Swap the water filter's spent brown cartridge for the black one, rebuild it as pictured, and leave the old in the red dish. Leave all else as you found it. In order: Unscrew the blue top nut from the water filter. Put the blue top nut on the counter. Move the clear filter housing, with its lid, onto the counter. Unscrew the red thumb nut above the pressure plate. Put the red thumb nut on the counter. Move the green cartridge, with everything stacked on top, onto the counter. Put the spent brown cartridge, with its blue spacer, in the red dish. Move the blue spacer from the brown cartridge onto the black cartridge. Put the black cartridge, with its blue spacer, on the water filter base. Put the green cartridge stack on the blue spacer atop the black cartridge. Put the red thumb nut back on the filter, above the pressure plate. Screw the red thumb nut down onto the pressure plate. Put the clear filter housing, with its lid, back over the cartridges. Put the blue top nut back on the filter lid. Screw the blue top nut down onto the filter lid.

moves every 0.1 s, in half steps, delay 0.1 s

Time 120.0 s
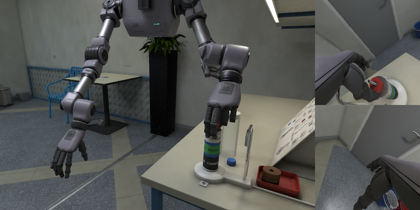C516 R420611423500600500467500406096t515488623i526605624m505606625r484606622l460602603e423513510 L540558387500600501552499585068t514499624i524416626m505416625r489460566l473462559e560520486

L445500511t504489500
L463504544t504495500
L498502551t502502500
L525500545t501504500
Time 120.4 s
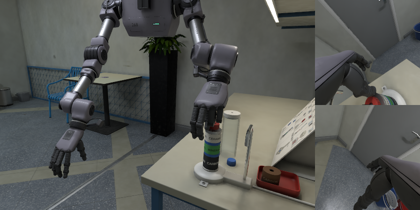C516 R419611422500600500467500406096t515488623i526605624m505606625r484606622l460602603e422513510 L530558389500600500552500585055t515486624i524416626m505416625r489460566l473462559e554524489

L529500527t500504500
Lt499503500
Lt499503500
hold
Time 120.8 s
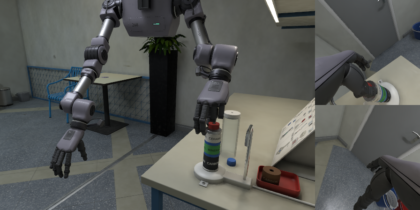C516 R420611422500600500467500406096t515488623i526605624m505606625r484606622l460602603e423513510 L534558394500600500552500585060t515490625i524416626m505416625r489460566l473462559e559525492

L502500499
L520500490
L540500478t500499500
L532498460
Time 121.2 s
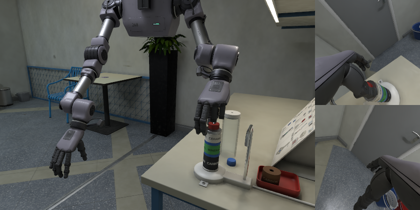C516 R419611422500600500467500406096t515488623i526605624m505606625r484606622l460602603e422513510 L536558393500600500552500585063t519493625i524416626m505416625r489460566l473462559e561523490

L511496443t494495500
L473494449t495490500
L444496472t499487500
L443500510t503488500
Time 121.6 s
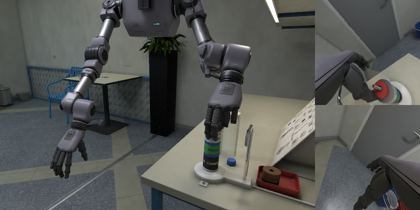C516 R420611422500600500467500406096t515488623i526605624m505606625r484606622l460602603e423513510 L537558383500600500552500585064t510495624i524416626m505416625r489460566l473462559e554520483

L462502542t504494500
L498502551t502501500
L527500542t502504501
L545500519
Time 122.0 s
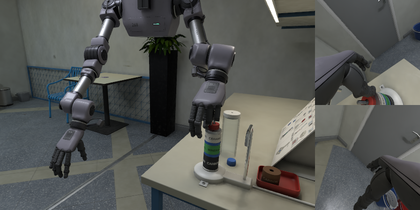C516 R419611422500600500467500406096t515488623i526605624m505606625r484606622l460602603e422513510 L532558391500600500552500585056t515487624i524416626m505416625r489460566l473462559e557524491

L551500488t499505500
L537498461
L515498442t492499500
L477496448t493491500
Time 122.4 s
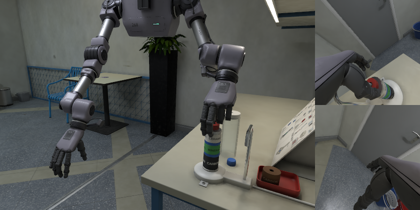C516 R420611423500600500467500406096t515488623i526605624m505606625r484606622l460602603e423513510 L540559389501600501552499586070t518501624i524416626m505416625r489460566l473462559e560521486

L446496470t497488500
L442498508t502488500
L458502541t505493501
L493502550t504499501
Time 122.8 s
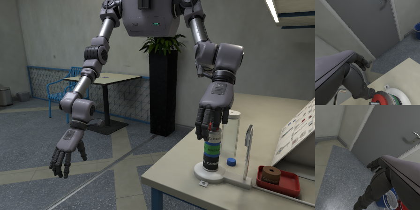C516 R419610422500600500467500406096t515488623i526605624m505606625r484606622l460602603e422513510 L531558386500600500552500585058t512489624i524416626m505416625r489460566l473462559e552522486

L527500544t503502501
L547498518t502503500
L553500487t500504500
L538500458
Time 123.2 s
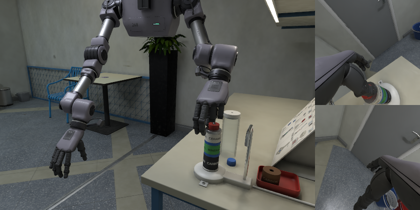C516 R419611422500600500467500406096t515488623i526605624m505606625r484606622l460602603e422512510 L536558393500600500552500585059t520490625i524416626m505416625r489460566l473462559e561523491

L512498440t493499500
L475496449t493491500
L446496472t498487500
L442498508t503487500
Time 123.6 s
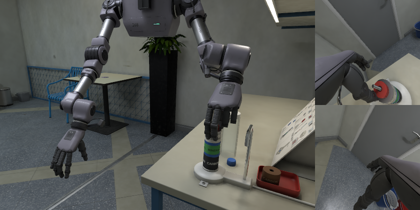C516 R420611422500600500467500406096t515488623i526605624m505606625r484606622l460602603e423513510 L537558384501600500552500585066t509497624i524416626m505416625r489460566l473462559e554520483

L459502541t506492500
L493502550t503499500
L527500544t502503501
L548498530
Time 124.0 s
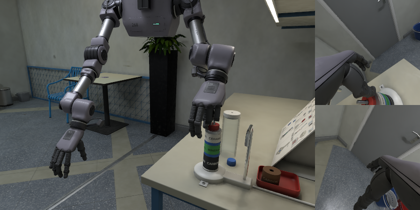C516 R419611422500600500467500406096t515488623i526605624m505606625r484606622l460602603e422513510 L531558391500600500552500585056t514487624i524416626m505416625r489460566l473462559e557524491

L559500517t500504500
L545500506t498504500
hold
Lt499500500
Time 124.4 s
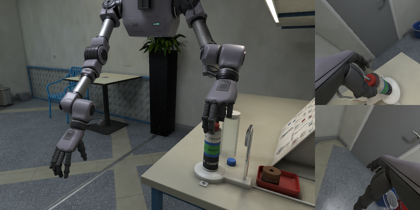C516 R420611422500600500467500406096t515488623i526605624m505606625r484606622l460602603e423513510 L541558395500600500552500585060t515491624i524416626m505416625r489460566l473462559e565523493

hold
Lt500499500
L502502506
L502504514500498500500i500501500m500501500
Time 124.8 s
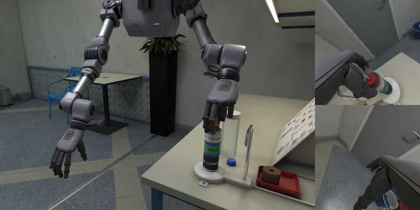C516 R420611422500600500467500406096t515488623i526605624m505606625r484606622l460602603e423513510 L541558395500600500552500585060t515491624i524416626m505416625r489460566l473462559e566523494

L504502513500466500500t500496500i500504500m500505500
L502500506500428500500t500492500i499508500m500508500
L496502501500408500500t500490500i500505500m500505500
L496502499500404500500t500496500i500505500m500505500
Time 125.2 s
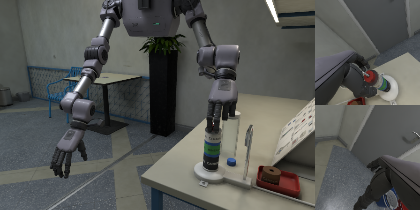C516 R420611422500600500467500406096t515488623i526605624m505606625r484606622l460602603e423513510 L542558397500600500520500598050t515486625i523421626m505421626r489460566l473462559e558528499

L499500498499402498500t500497500i500504500m500504500
L499498498499402498500i500502500m500502500
L498500501499400498500t500501500i500501500m500501500
L498500501499402498500t500500499i500501500m500501500
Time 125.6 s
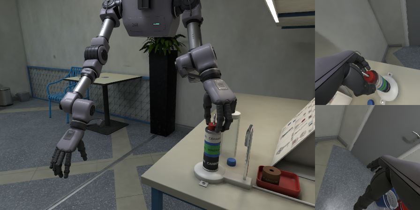C516 R420611422500600500467500406096t515488623i526605624m505606625r484606622l460602603e423513510 L542558397499600500458499591042t515482625i523425626m505425625r489460566l473462559e544530497

L498500499501400498500t500495499i500504499m500503499
L498498499501400498500t500499500i500501500m500501500
L498498499501402498500t500499500i500501500m500501500
L498498499501406498500i500499500m500499500
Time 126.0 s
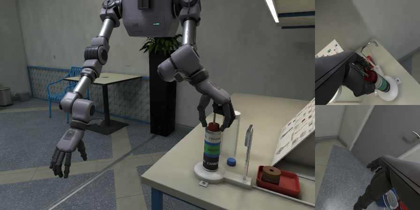C516 R419611422500600500467500406096t515488623i526605624m505606625r484606622l460602603e423513510 L541558397499600500404499529038t515480624i523427625m505427625r489460566l473462559e528520483

L500498500501436498500
L500498500500474500500
L501500502500494500500
Lm500501500
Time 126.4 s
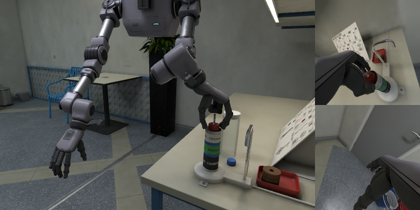C516 R420610422500600500467500406096t515488623i526605624m505606625r484606622l460602603e423513510 L541558397500600500400500492039t515480624i523426625m505426625r489460566l473462559e525515476

Lt500496500i500504500m500504500
Lt500493500i499507500m500508500
Lt500490500i499510500m500510500
Lt500490500i499511500m500511500
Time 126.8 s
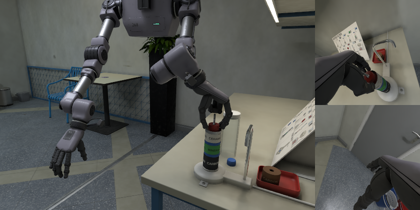C516 R420611422500600500467500406096t515488623i526605624m505606625r484606622l460602603e423513510 L541558397500600500400500492033t515477624i523429625m505430625r489460566l473462559e525514476

Lt500499500i500502500m500505500
Lt501498499m500501499
L498502501t501492498i500503499m500502498r500499498l500500498
L498502501500504500500t501489497i500505498m500503497r500500497
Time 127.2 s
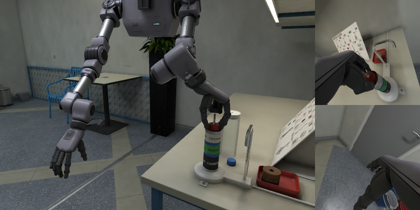C516 R420611422500600500467500406096t515488623i526605624m505606625r484606622l460602603e423513510 L542558397500600500400500492025t515474624i522433626m505435625r489460565l473462559e525514476

L498502501500534500500m500504498l500500497
L500502500500574500500t501489497i499507498m500506498r500500497
L500500500500596500500r500500497l500500498
L500500500500602500500t501489497i499508498m500507498l500500498
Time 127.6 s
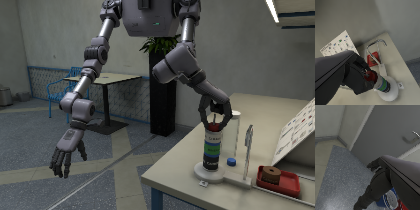C516 R420611422500600500467500406096t515488623i526605624m505606625r484606622l460602603e423513510 L541558397500600500407500536024t515473624i522433625m505435625r489460561l473462556e529523486

L500500500500604500500r500500497l500500498
L500502500501604502500l500499498
L499500498501602502500t501488497m500506498r500499497l500499498
L498500501500602500500
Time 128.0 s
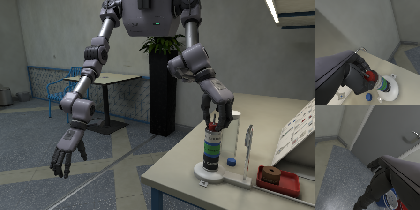C516 R420611422500600500467500406096t515488623i526605624m505606625r484606622l460602603e423512510 L542558397500600501460500591023t515473624i522434625m505436625r488460558l473461553e544530497

L498500501500602500500r500499498l500499498
L498500501501602502500
L498500501501602504500
L498500501501598502500r500498499l500499499
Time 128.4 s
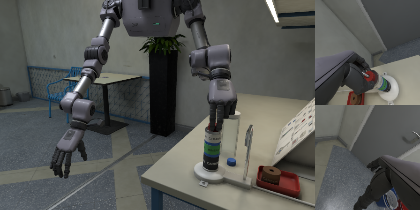C516 R420611422500600500467500406096t515488623i526605624m505606625r484606622l460602603e423513510 L542558397501600500525500597023t515473624i522434625m505436625r488459556l472460552e558528499

L498500501501566502500
L498500501501528502500
L498500501501506502500
hold
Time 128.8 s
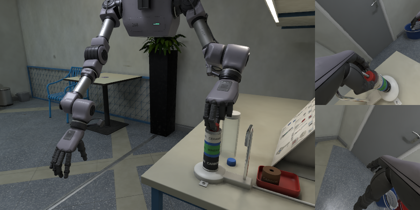C516 R420611422500600500467500406096t515488623i526605624m505606625r484606622l460602603e423513510 L542558397501600499561500579023t515473624i522434625m505436625r488457555l472460551e569522494

Lt501486497
Lt501477493i499512497m500510496r500501501l500500501
L498500501500502500500t502472491i499514496m500512495
L498500501502536499500t502472490
L498500501502580499500t503472490i499515496m500513495l500500499
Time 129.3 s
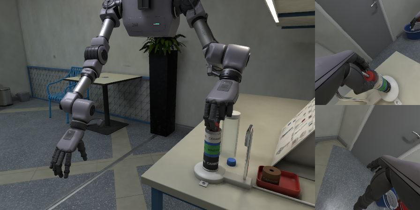C516 R420611422500600500467500406096t515488623i526605624m505606625r484606622l460602603e423513510 L542558397500600499564500577022t514473624i522435625m505436625r488458556l472460552e569521492

L498502501502604499500r500499499l500500499
L498502501500610500500
L499500502501574502500
L499500502502532501500
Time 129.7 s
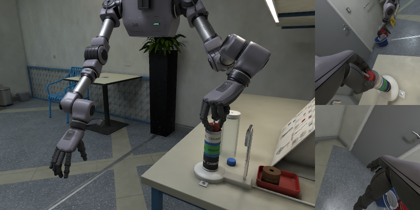C516 R420611422500600500467500406096t515488623i526605624m505606625r484606622l460602603e423513510 L542558396501600499597500522022t515473624i522435625m505437625r488457556l472460551e566513479

hold
hold
Lt501476492i499512496m500510496
Lt500490497i500505498m500504498
Lt500501500i500499500m500499500
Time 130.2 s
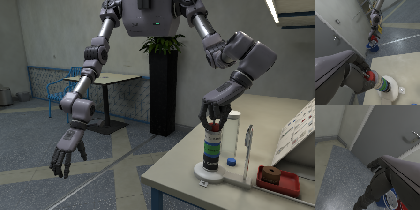C516 R420611422500600500467500406096t515488623i526605624m505606625r484606622l460602603e423513510 L542558396500600500600500509022t516473624i522435626m505437625r488457555l472460551e564511475

hold
Li500499500m500499500
Lt500500499i500499500
Lt500501500i500498500m500498500
Lt500505500i500495500m500493500r500501502l500501502
Lt500507500i501493500m500489499r500502506l501502505
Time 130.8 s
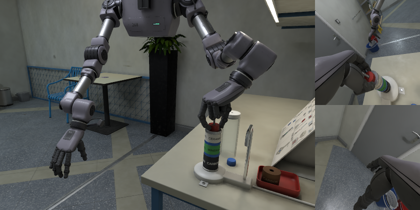C516 R420611422500600500467500406096t515488623i526605624m505606625r484606622l460602603e423513510 L541558397500600500600500509028t515476624i522432626m505434626r488457555l472460551e564511475

Lt500505500m500492500r500503506l501503505
Lt500501500i500497500m500496500r500502507l500502505
Lr500501505l500501504
Lm500501500r500500504l500500503
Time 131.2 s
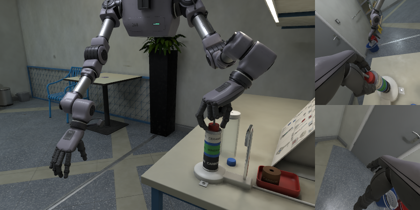C516 R420611422500600500467500406096t515488623i526605624m505606625r484606622l460602603e423513510 L541558397500600500600500509041t515481624i523426626m505425625r489460563l473463557e564511476

hold
L500500500500498500500l500500501
L500500500499464498500
L500502500499418498500
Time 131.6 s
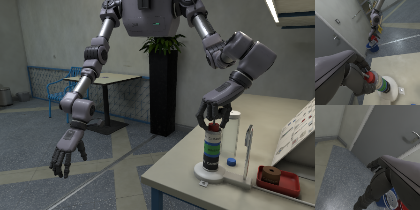C516 R420611422500600500467500406096t515488623i526605624m505606625r484606622l460602603e423513510 L541558396500600500599500513040t516481624i523426626m505426625r489460566l473463559e565513478

L501504504500394500500
L501500502498388501500
L498498501496390501500
L498500501496388501500
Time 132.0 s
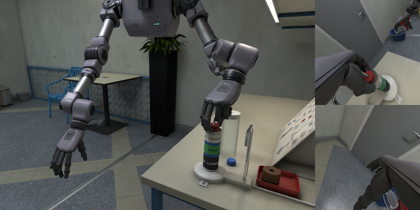C516 R420611422500600500467500406096t515488623i526605624m505606625r484606622l460602603e423512510 L542558397501600501562499578040t515481624i523426626m505426625r489460566l473463559e567523495

L498500501498388501500
L498500499499388498500
L498500499499388498500
L500500500499388498500
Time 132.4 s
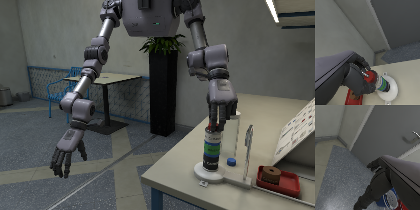C516 R420611422500600500467500406096t515488623i526605624m505606625r484606622l460602603e423513510 L541558397499600501484499599040t515481624i523426626m505426625r489460566l473463559e548530498

L500500500499388498500
L498498499501392496500
L498498499501426496500
hold
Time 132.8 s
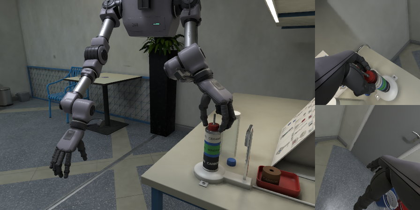C516 R419611422500600500467500406096t515488623i526605624m505606625r484606622l460602603e423513510 L541558397499600500419499558040t515481624i523426626m505426625r489460566l473463559e533526490

L501500504499494498500
Lt500499500i500502500m500501500
Lt500496500i500505500m500504500
L499500498t499492500i499508500m500508500
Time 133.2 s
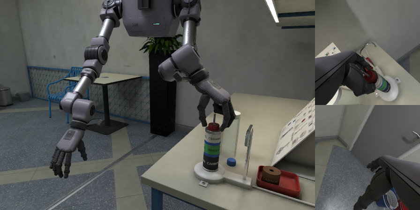C516 R420611422500600500467500406096t515488623i526605624m505606625r484606622l460602603e423513510 L541558397500600499415501553039t516480624i523427626m505427625r489460566l473463559e532526490

Lt499490500i499510500m500510500
Lt500489500i499511500m500511500
Lt500499500i500502500m500501500
Lt501495498i500503498m500501498
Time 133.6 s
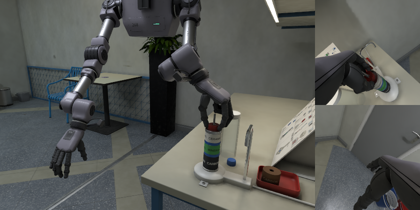C516 R420611422500600500467500406096t515488623i526605624m505606625r484606622l460602603e423513510 L541558397501600499415501553025t514474625i522434627m505435626r489460566l473463559e532526490

Lt502490496i500505497m500503497r500500497l500500498
L500502500502502499500t502487496i499507497m500506497
L500500500502536499500i499508498r500500497l500500497
L500500500501582502500r500500497
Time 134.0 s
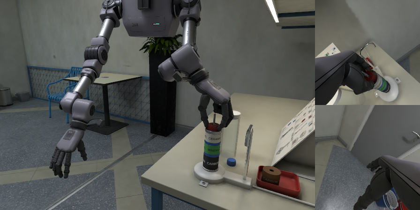C516 R420611422500600500467500406096t515488623i526605624m505606625r484606622l460602603e423513510 L541558397501600500417500556024t515473624i522433625m505434625r489460563l473463558e533527491

L500500500501608502500l500500498
L498500501500610500500t499488498m500504499r500500497l500500498
L498502499500612500500
L498500499501608502500t497489497m500503499r500499497l500500498
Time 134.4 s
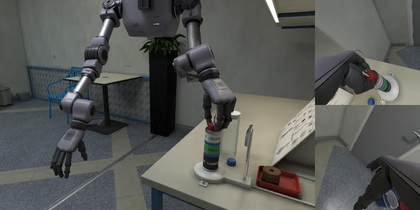C516 R420611422500600500467500406096t515488623i526605624m505606625r484606622l460602603e423513510 L542558397501600500480500598023t517472624i522433625m505436625r489460560l473463555e552529499

L496500501499574502500
L494500502499532504500m500502499r500499498l500499498
hold
Lt496489497i499510498r500499498
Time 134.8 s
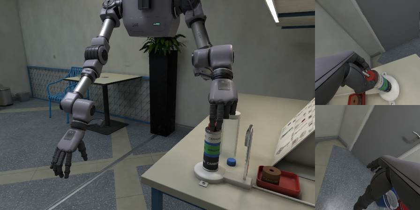C516 R420611422500600500467500406096t515488623i526605624m505606625r484606622l460602603e423513510 L542558397501600500524500597024t517473624i522432626m505436625r488459557l473462553e561527498

Ll500499499
Lt498487497m500504499r500499499
Lt499479493i499514496m500508497l500499499
L496500501500504500500t500474491i499517495m500510496l500499499
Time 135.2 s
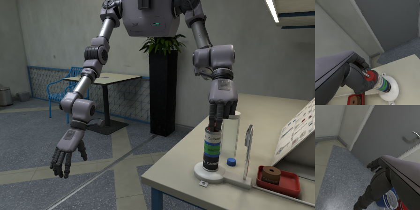C516 R420611422500600500467500406096t515488623i526605624m505606625r484606622l460602603e423513510 L542558397500600499524500597024t516473624i522433626m505436625r488458556l473461552e561527498

L496502501502538499500
L496502501502580499500t500474491
L496502501502604501500
L494502502502608501500t498474490
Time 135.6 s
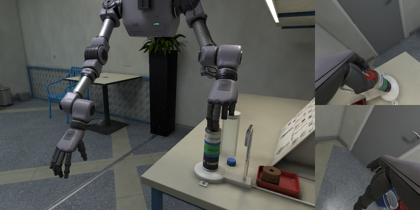C516 R420611422500600500467500406096t515488623i526605624m505606625r484606622l460602603e423513510 L542558397501600500551500586023t517472624i522433626m505436625r488457556l472460551e567524496

L495500504501578502500
Lt496473490i499513496
L498500501501508502500
Lt493474490
